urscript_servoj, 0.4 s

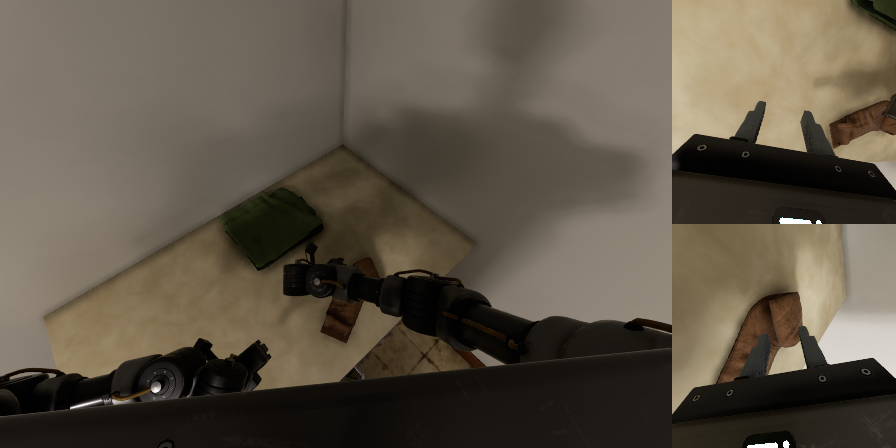R joints 33 -5 -77 59 -10 -108 54, 465 -80 865, 30 -68 -67, 23 -63 75, 40. L joints 17 40 -82 130 -27 -89 146, 255 180 911, 38 0 -93, 53 -82 22, 51. Torso joints 944. Base. Head -5 55. Camera 122 -4 1629, 57 -5 -82, -9 -100 0
servoj([0.5737, -0.0804, -1.3507, 1.0361, -0.1701, -1.8834, 0.9413]) # right
rq_move(162) # right
servoj([0.2962, 0.7048, -1.4228, 2.2712, -0.4708, -1.5572, 2.5445]) # left
rq_move(138) # left
set_torso([0.944])
set_base([0.000, 0.000, 0.0000])
set_head([-0.0891, 0.9608])

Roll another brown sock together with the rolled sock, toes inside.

servoj([0.4654, 0.1234, -1.1120, 1.4793, -0.1990, -1.8185, 0.8042]) # right
rq_move(151) # right
set_base([0.000, 0.000, -0.0002])
